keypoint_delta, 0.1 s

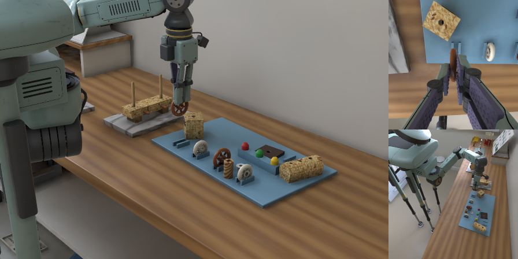R -34 486 1298, 0 100 0, 63 0 -78, 9. Base. Camera 632, 0 41 91, 100 -1 0

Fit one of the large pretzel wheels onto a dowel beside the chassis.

R489483524502500496497500503
